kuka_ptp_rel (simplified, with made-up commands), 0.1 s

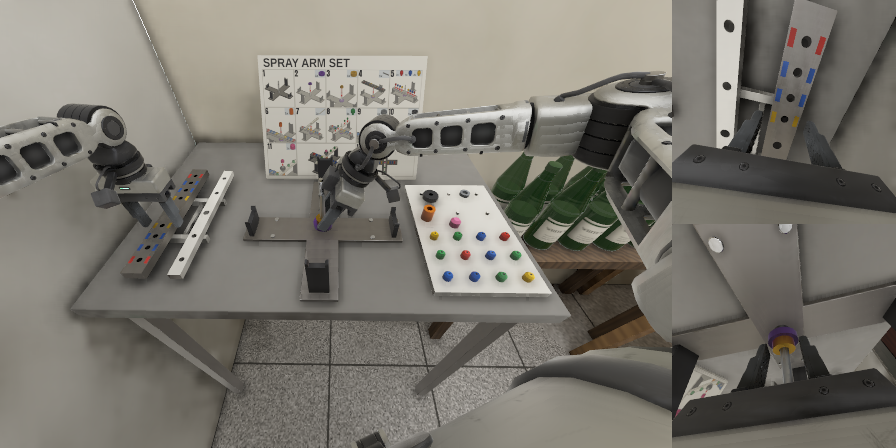R joints 89 48 -104 98 -81 49 -25, 489 -137 31, 16 45 -88, -94 35 0, 42. L joints 86 21 -96 48 92 -82 -173, 599 196 29, 1 1 -100, 34 94 1, 58. Torso joints 457. Base. Head -20 46. Camera 115 -27 416, 65 -24 -72, -34 -94 0

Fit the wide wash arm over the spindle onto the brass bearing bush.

L: PTP_REL {A1 -0.18, A2 -0.05, A3 0.02, A4 -0.12, A5 -0.08, A6 0.14, A7 -0.05}
